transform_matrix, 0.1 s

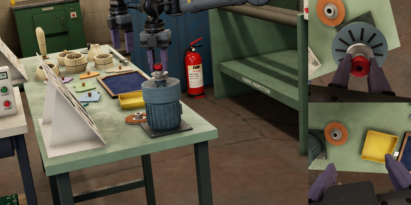R 261 -238 257, 0 0 -100, 0 -100 0, 94. L 261 2 219, 0 0 -100, -67 75 0, 32. Base. Camera 1122 1438 644, -47 -82 -31, -84 53 -11
right matrix: 1.000 0.000 0.000 0.261 0.000 -1.000 -0.001 -0.238 0.000 0.001 -1.000 0.257; gripper: 0.094
left matrix: -0.746 -0.666 0.002 0.261 -0.666 0.746 0.003 0.002 -0.004 0.001 -1.000 0.219; gripper: 0.032
base: 0.000 0.000 0.000

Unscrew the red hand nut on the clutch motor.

right matrix: 1.000 0.000 0.000 0.261 0.000 -1.000 0.000 -0.238 0.000 0.000 -1.000 0.258
left matrix: -0.371 -0.929 0.002 0.261 -0.929 0.371 -0.005 0.002 0.005 -0.003 -1.000 0.222; gripper: 0.022
